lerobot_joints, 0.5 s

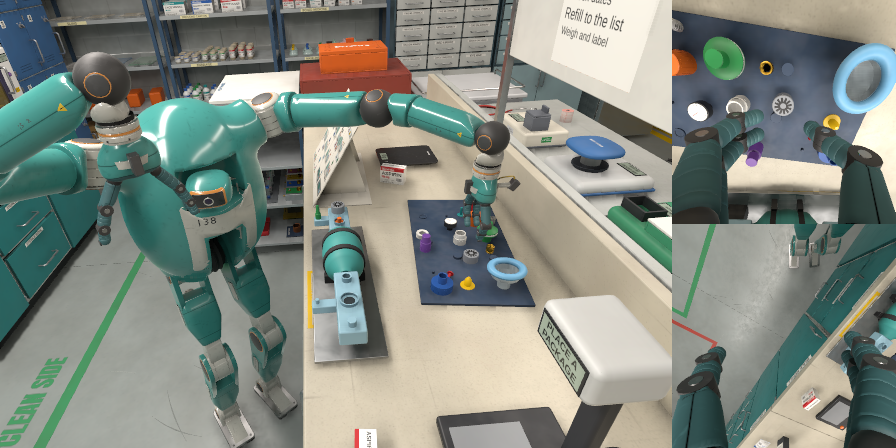R joints 104 70 -52 104 116 -114 -24, 383 -214 324, 0 0 -100, 0 100 0, 126, tips 0 -75 146, 12 74 147, -12 74 147. L joints 97 56 -102 32 -63 86 -44, 596 456 109, -2 0 -100, 79 -61 -1, 44, tips 0 31 146, 12 -30 146, -12 -30 146. Torso joints 482. Base. Camera 1068 -334 694, -67 51 -54, 63 78 -5
{"right_j1.pos": 103.7, "right_j2.pos": 69.6, "right_j3.pos": -52.4, "right_j4.pos": 103.8, "right_j5.pos": 115.7, "right_j6.pos": -114.4, "right_j7.pos": -24.1, "right_grip.pos": 100, "right_thumb_x.pos": 0.0, "right_thumb_y.pos": -74.9, "right_thumb_z.pos": 145.6, "right_index_x.pos": 11.5, "right_index_y.pos": 73.6, "right_index_z.pos": 146.7, "right_middle_x.pos": -11.5, "right_middle_y.pos": 73.6, "right_middle_z.pos": 146.7, "left_j1.pos": 97.5, "left_j2.pos": 55.6, "left_j3.pos": -102.4, "left_j4.pos": 32.3, "left_j5.pos": -62.6, "left_j6.pos": 85.5, "left_j7.pos": -44.0, "left_grip.pos": 35, "left_thumb_x.pos": 0.0, "left_thumb_y.pos": 30.7, "left_thumb_z.pos": 145.6, "left_index_x.pos": 11.5, "left_index_y.pos": -30.1, "left_index_z.pos": 146.2, "left_middle_x.pos": -11.5, "left_middle_y.pos": -29.8, "left_middle_z.pos": 146.4, "t1.pos": 482.2, "forward.pos": 0.0, "left.pos": 0.0, "turn_left.pos": 0.0}

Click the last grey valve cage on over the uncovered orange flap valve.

{"right_j1.pos": 103.8, "right_j2.pos": 69.5, "right_j3.pos": -52.3, "right_j4.pos": 103.7, "right_j5.pos": 115.8, "right_j6.pos": -114.5, "right_j7.pos": -24.0, "right_grip.pos": 100, "right_thumb_x.pos": 0.0, "right_thumb_y.pos": -74.9, "right_thumb_z.pos": 145.6, "right_index_x.pos": 11.5, "right_index_y.pos": 73.6, "right_index_z.pos": 146.8, "right_middle_x.pos": -11.5, "right_middle_y.pos": 73.6, "right_middle_z.pos": 146.8, "left_j1.pos": 95.0, "left_j2.pos": 55.1, "left_j3.pos": -102.0, "left_j4.pos": 32.8, "left_j5.pos": -62.6, "left_j6.pos": 82.8, "left_j7.pos": -43.7, "left_grip.pos": 35, "left_thumb_x.pos": 0.0, "left_thumb_y.pos": 31.4, "left_thumb_z.pos": 144.9, "left_index_x.pos": 11.5, "left_index_y.pos": -30.2, "left_index_z.pos": 146.1, "left_middle_x.pos": -11.5, "left_middle_y.pos": -30.0, "left_middle_z.pos": 146.3, "t1.pos": 482.1, "forward.pos": -0.1, "left.pos": 0.1, "turn_left.pos": 0.0}
